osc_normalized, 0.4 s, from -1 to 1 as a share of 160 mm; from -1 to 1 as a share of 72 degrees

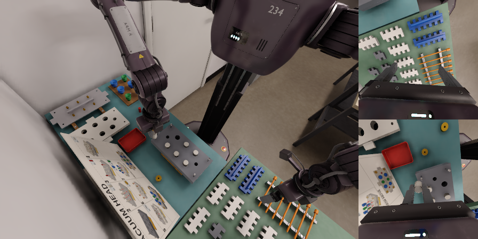R 442 -154 151, 0 0 -100, -91 42 -1, 20. L 401 330 182, 0 0 -100, -82 57 0, 110. Base. Camera 690 57 740, -51 -23 -83, -53 84 9

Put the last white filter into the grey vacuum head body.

[-0.352, 0.330, -0.039, 0.004, 0.001, -0.001, 0.99, 0.000, 0.000, 0.000, 0.000, 0.000, 0.000, -1.00, 0.000, 0.000, 0.000]
